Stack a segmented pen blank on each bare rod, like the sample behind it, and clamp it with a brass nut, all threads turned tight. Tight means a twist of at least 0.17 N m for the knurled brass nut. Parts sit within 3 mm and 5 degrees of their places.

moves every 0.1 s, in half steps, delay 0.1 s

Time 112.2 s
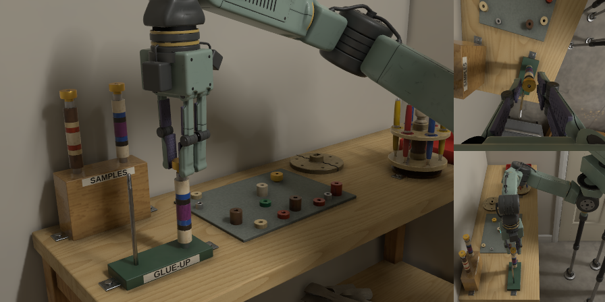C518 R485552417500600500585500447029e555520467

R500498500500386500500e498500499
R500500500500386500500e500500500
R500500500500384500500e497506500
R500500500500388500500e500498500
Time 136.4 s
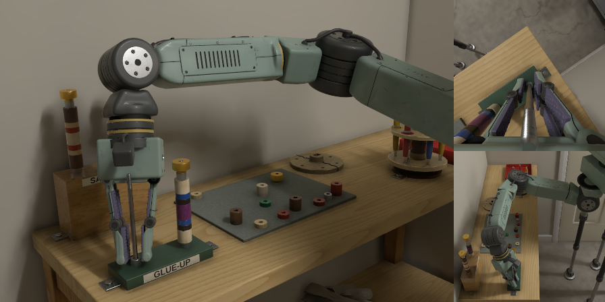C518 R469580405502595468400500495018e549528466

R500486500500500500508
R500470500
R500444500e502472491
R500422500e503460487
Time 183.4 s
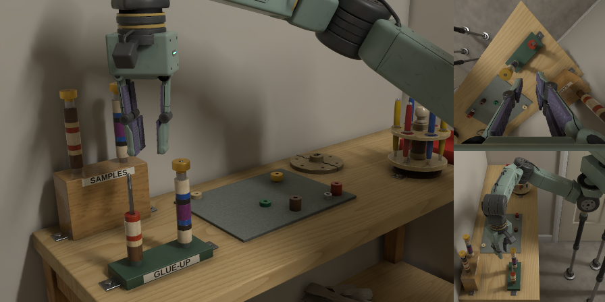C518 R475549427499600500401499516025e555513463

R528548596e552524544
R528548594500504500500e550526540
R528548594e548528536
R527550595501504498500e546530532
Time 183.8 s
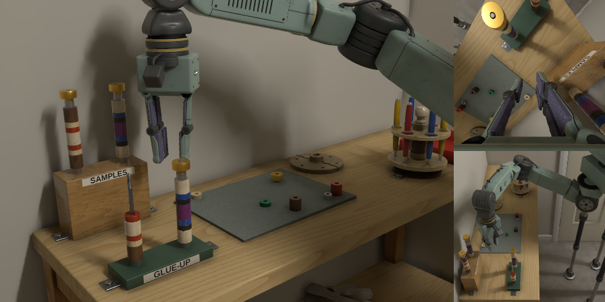C518 R481559448499600500402499518025e566519473

R528552594e542530528
R526554584500502500500e539532525
R521556570500502500500e532530520
R512548546
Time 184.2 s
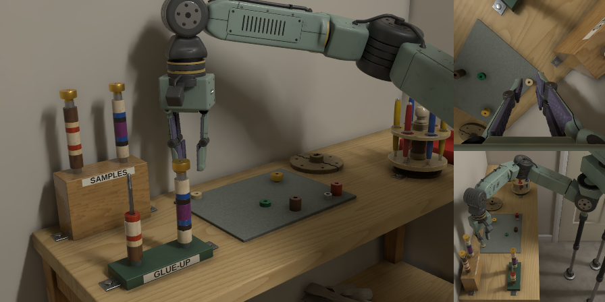C518 R485570465500600499402500520025e573524477

R505536522
R501520506
hold
hold
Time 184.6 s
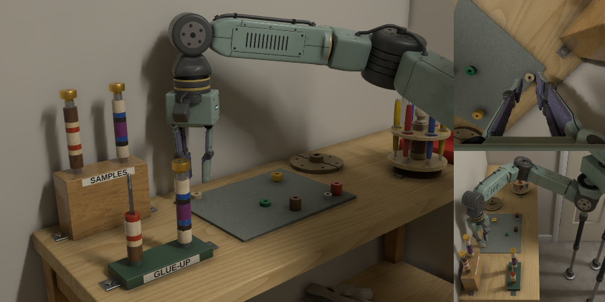C518 R486576469500600500402500520025e575528479

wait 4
R500506500
R500516500
R500526500
R500530500
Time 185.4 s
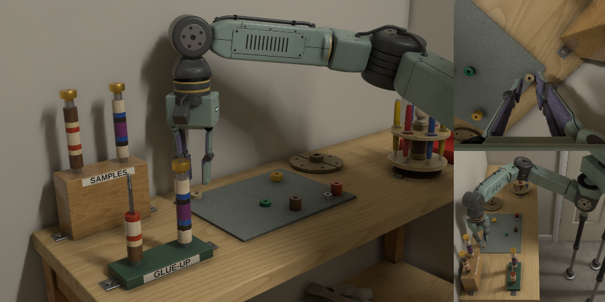C518 R486578469500600500402500520025e575529480

R500528500
R500520500
R500510500
hold
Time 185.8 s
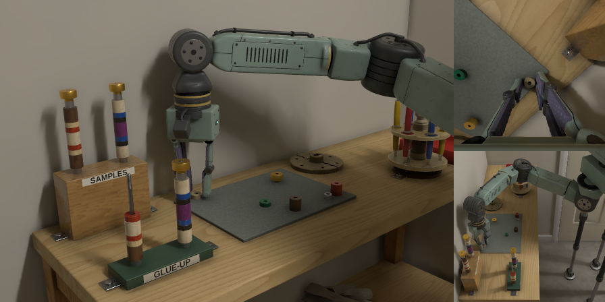C518 R486583469500600500402500520025e576532480

hold
R500500500500500500474
hold
hold
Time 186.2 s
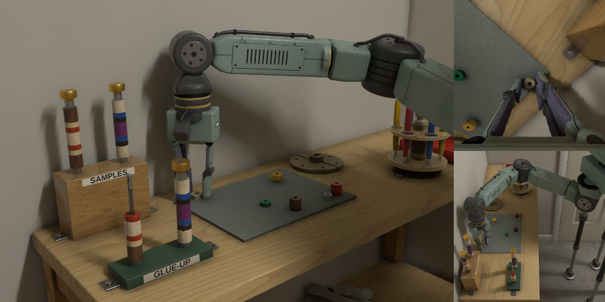C518 R486584469500600500402500521024e576532480

hold
hold
hold
hold
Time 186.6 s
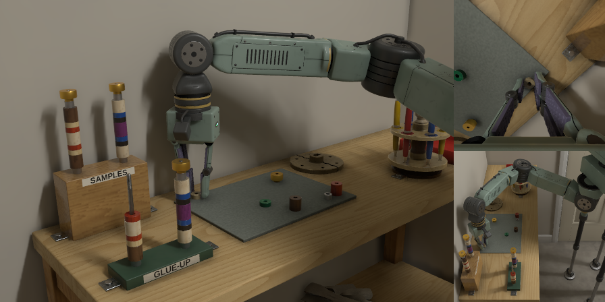C518 R486584469500600500402500521018e576532480

hold
hold
hold
R500486500
R498468499
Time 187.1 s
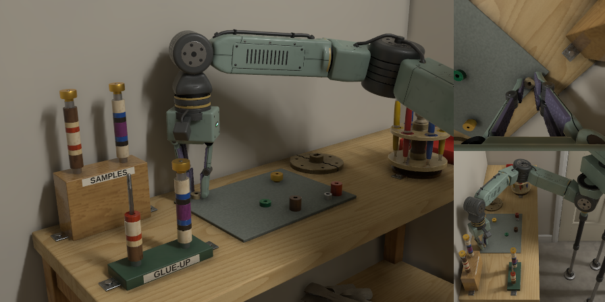C518 R486584469500600500402500521018e576532480

R498440496e497464490
R497420490
R490418464
R481428434
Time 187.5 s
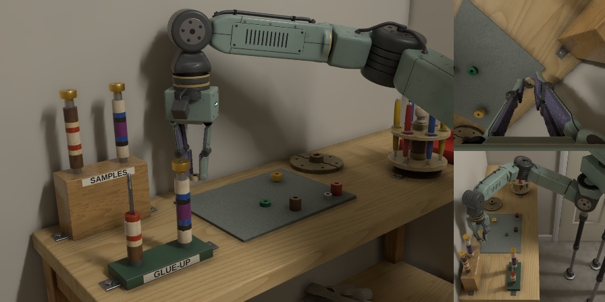C518 R486570467500600500402500521018e574524478

R474444413e461460472
R472454406
R472458404
R473460405
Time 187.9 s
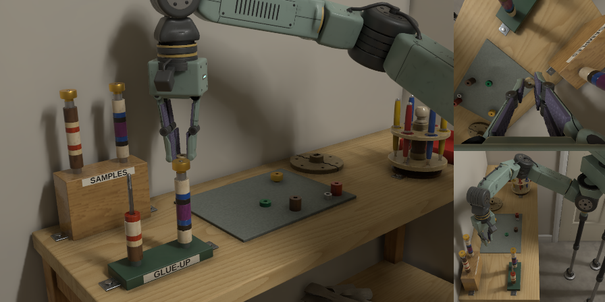C518 R481558449500600500402500520018e564517471

R473460402e451472462
R472460404e451470456
R471462401e449472452
R471466401e448476449
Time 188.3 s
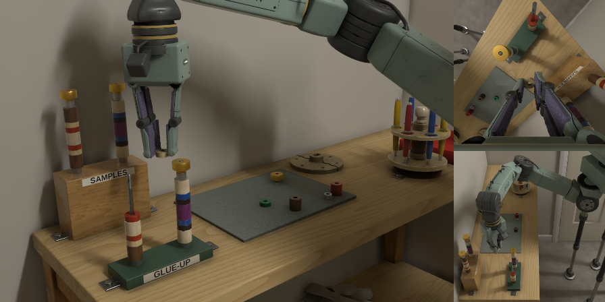C518 R476550430500600500402500521018e556513464

R473472405
R476482415
R483500441
R490512467
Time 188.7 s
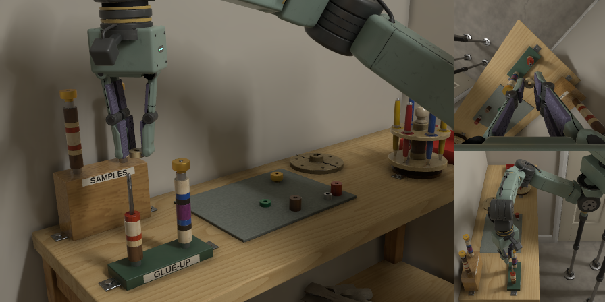C518 R471544410500600500402500521018e546509453

R496516486
R498512496
R500508500
hold
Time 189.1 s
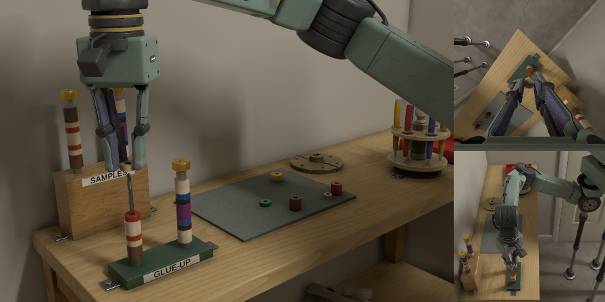C518 R469547405500600500402500520018e543510452

hold
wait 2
R497502500
R497508500
R500514500
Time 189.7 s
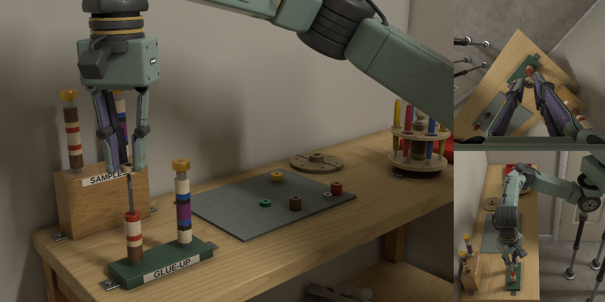C518 R469548405500600500402500521018e543510452

R500522500
R500532500e504508508
R500546500e504510511
R500554500e502520514
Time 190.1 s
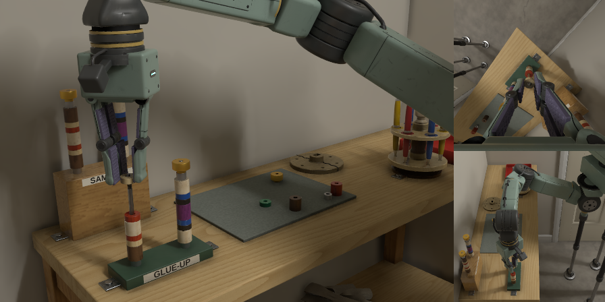C518 R469552405500600500402500520018e543512453

R500550500
R500532500
R500512500
hold
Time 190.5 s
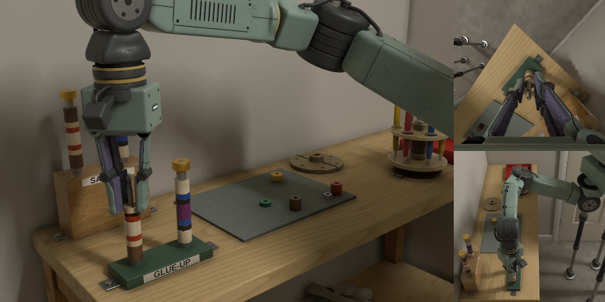C518 R469562405500600500402500520018e543516455

R500500500
hold
R500500500500500500510
R500500500500500500507
hold
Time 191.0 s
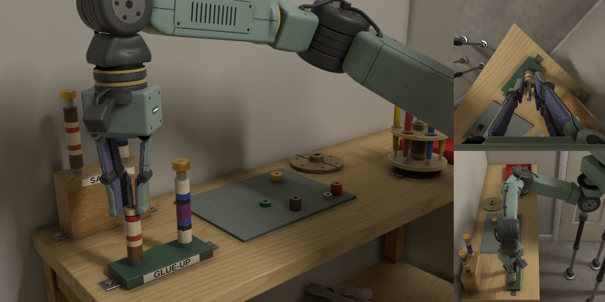C518 R469562405500600500402500521019e543516455

hold
hold
hold
R500486500
R500470500
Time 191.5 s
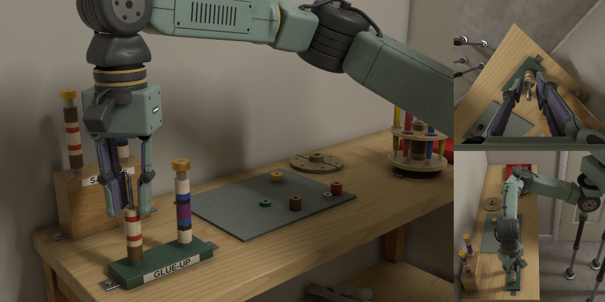C518 R469562405500600500402500521025e543516455

R500442500
R505424504
R522426515e521464496
R540444529e540470517
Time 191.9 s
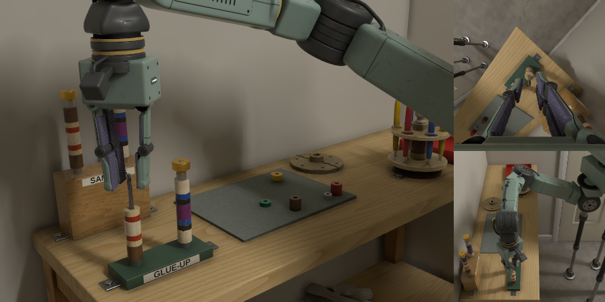C518 R470551406500600500402500521025e544512453

R561470548e560484540
R575492559e576496555
R582508564e584506558
R583518563e585514557
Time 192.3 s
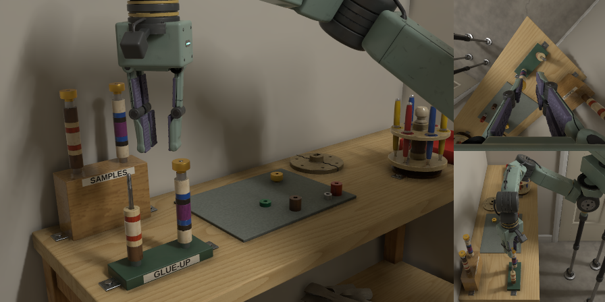C518 R481543415499600500402499521025e556507461

R581530562e586522553
R581538562
R577546561
R574550558
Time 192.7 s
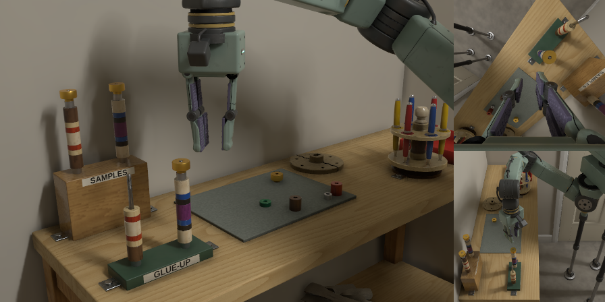C518 R499549429499600500402499521025e574512473

R573552555
R575552557e591538526
R575552557
R570552553e587536513
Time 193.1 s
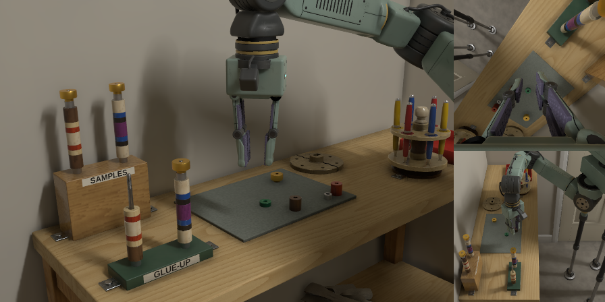C518 R516561443499600500402499521025e598523482

R564558551e591514501
R553558542e581508495
R533548523
R514534511
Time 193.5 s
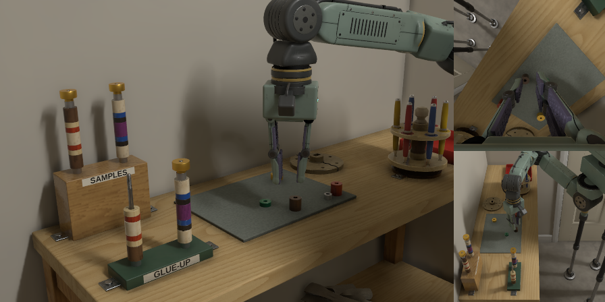C518 R529573453500600500402500521025e614527482

R505518504
hold
hold
hold
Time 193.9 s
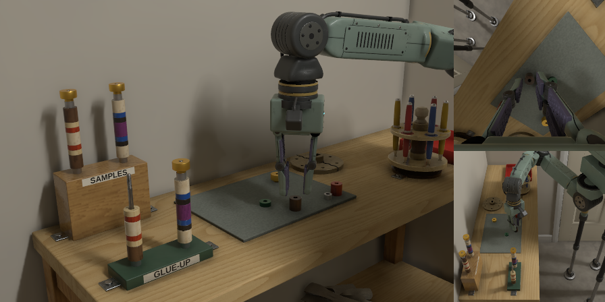C518 R530576454500600500402500520025e615528482

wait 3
R499510502
R499520502
R500526500
R500522500
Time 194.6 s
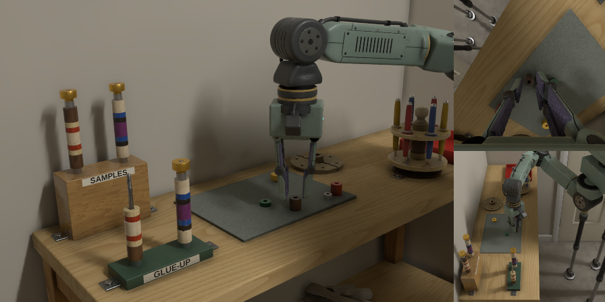C518 R530579454500600500402500520025e615529483

R500514500
hold
hold
R500498500500500500475
hold
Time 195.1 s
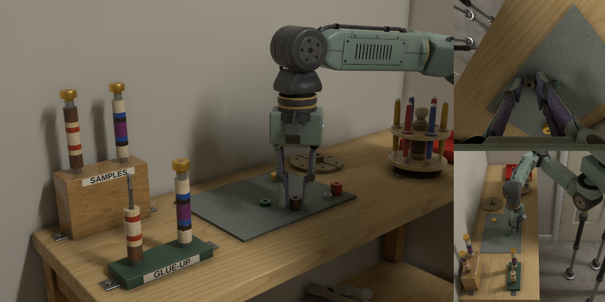C518 R530581454500600500402500521025e615531483

hold
hold
hold
hold
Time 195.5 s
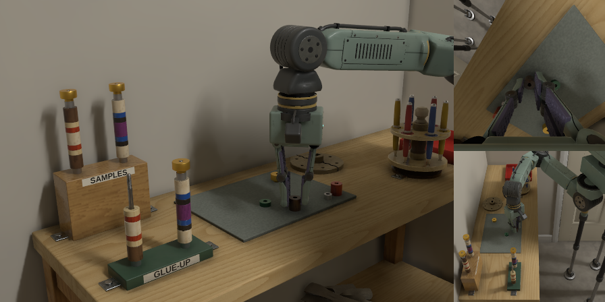C518 R530581454500600500402500521019e615531483

hold
hold
hold
hold
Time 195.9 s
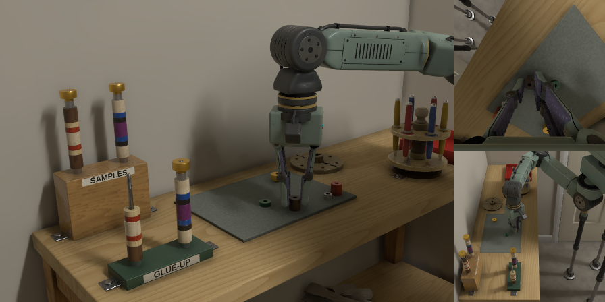C518 R530581454500600500402500521018e615531483

R500486500
R500468500
R497442498
R491422493e485454490
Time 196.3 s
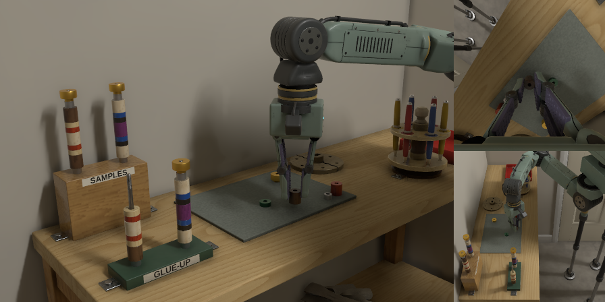C518 R529575454500600500402500521018e614528482

R470418476
R447426461
R430444447
R422452441
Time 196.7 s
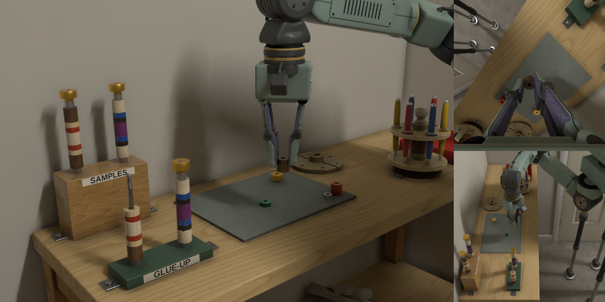C518 R520559446500600500402500521018e601517480

R421456438e407456475
R421456438e410458469
R420456440e410462465
R420458440e404484467
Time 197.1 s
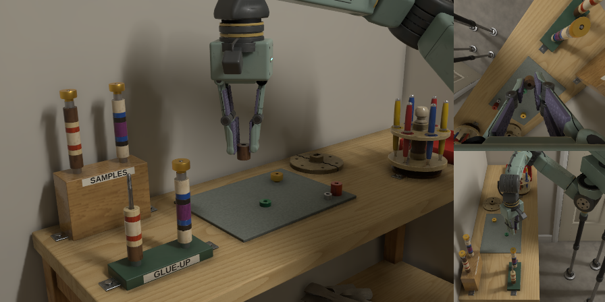C518 R503549432501600500402501521018e581508473

R419464438e396502467
R417470437
R417478437
R418484436
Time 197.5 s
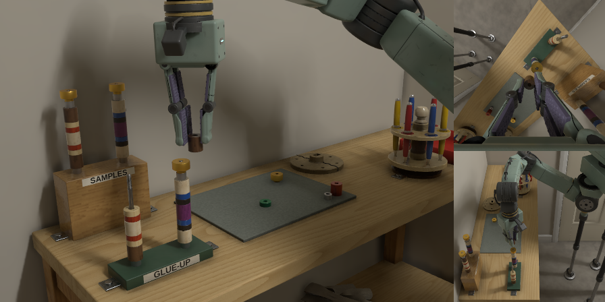C518 R486542419501600500402501521018e560507463

R417494437
R427502445
R445510459e455500460
R467514477
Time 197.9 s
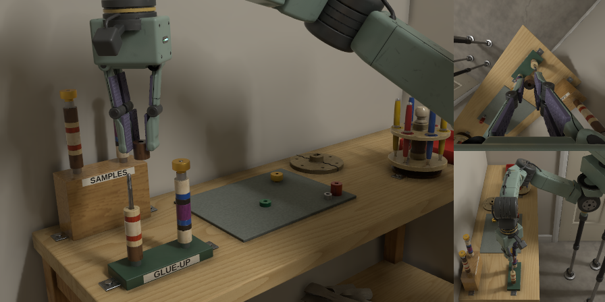C518 R472542407501600500402501521018e547507453

R486514492
R497512500
R502508501
hold
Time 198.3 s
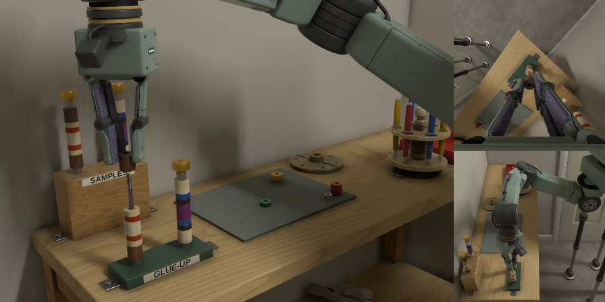C518 R469545405500600500402500521018e544508450

hold
hold
R499504502
R499506502
R499508502
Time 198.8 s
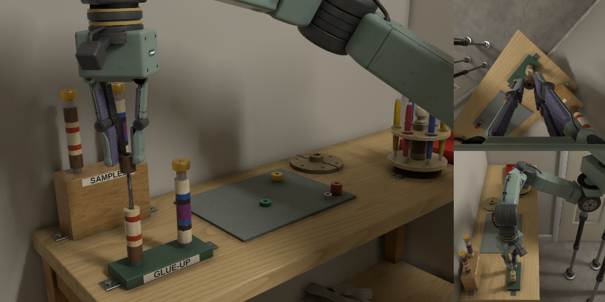C518 R469545405500600500402500521018e544508451

R502512501
R502518501
R500528500
R500540500
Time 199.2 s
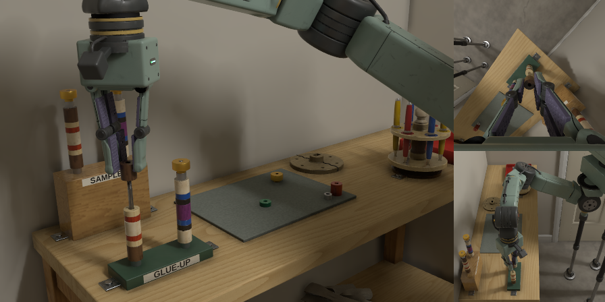C518 R469548405500600500402500521018e544509452

R500546500
R500540500
R500528500
hold
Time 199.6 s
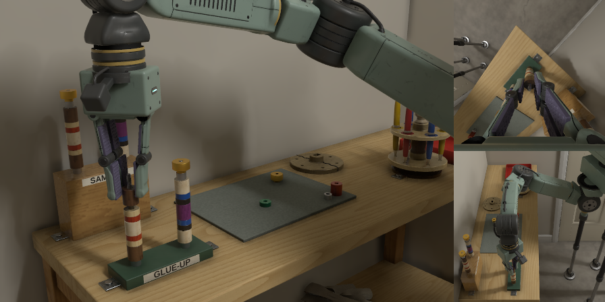C518 R469557405500600500402500521018e543513454

hold
R500500500
hold
R500500500500500500510
R500500500500500500506
hold
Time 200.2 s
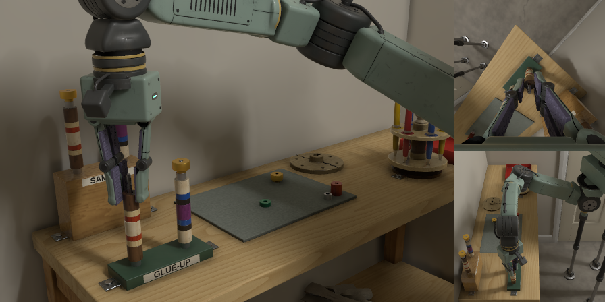C518 R469558405500600500402500521019e543514455

hold
hold
hold
R499486502
R499470502e505480491
